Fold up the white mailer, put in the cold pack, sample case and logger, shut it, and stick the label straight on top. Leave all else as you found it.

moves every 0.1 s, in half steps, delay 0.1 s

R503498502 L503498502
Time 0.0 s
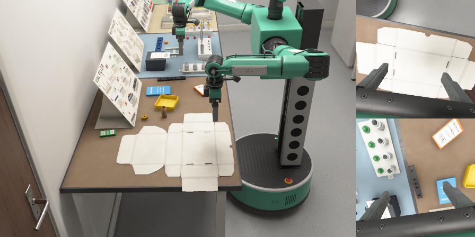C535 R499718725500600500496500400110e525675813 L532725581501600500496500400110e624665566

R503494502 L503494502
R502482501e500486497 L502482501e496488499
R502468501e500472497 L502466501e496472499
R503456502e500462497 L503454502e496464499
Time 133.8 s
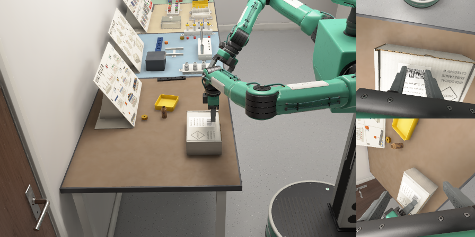C535 R538719642446576465564565541110e610650739 L532740594500600500493500400036e565666509

L502448402e532470422
L503456398e535476424
L501460400
L501458400500500500540
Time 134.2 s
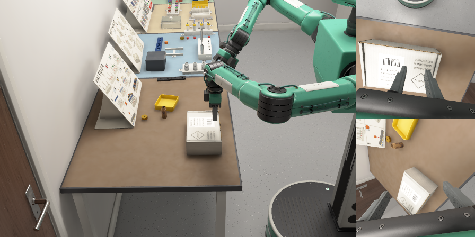C535 R538719642446576465564565542110e610650739 L532728575500600500493500400036e573659492

L503456398498500499540
L502458405497500500540
L504474441500500500540e528488466
L503492480500500500529e509492491
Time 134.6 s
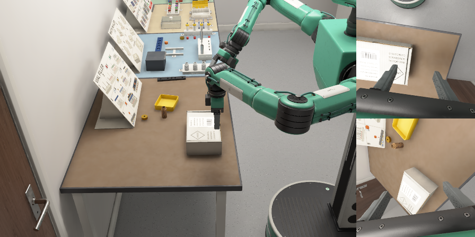C535 R538719642446576465564565542110e610650739 L532719554500600500493500400081e583657476

Le496500505
hold
hold
hold
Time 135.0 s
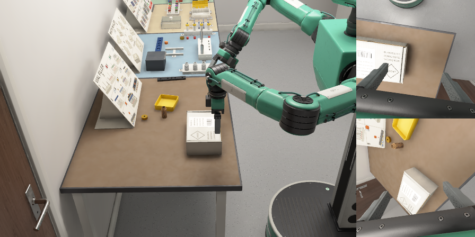C535 R538719642446576465564565542110e610650739 L532718551500600500493500400110e585656474

hold
hold
L503498502
hold
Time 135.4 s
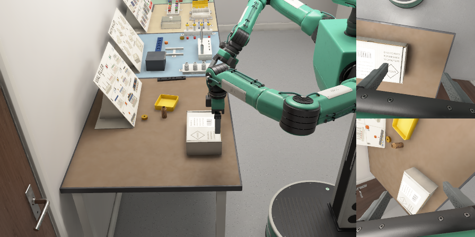C535 R538719642446576465564565542110e610650739 L532718551500600500493500400110e585656474

L504496501
hold
hold
hold
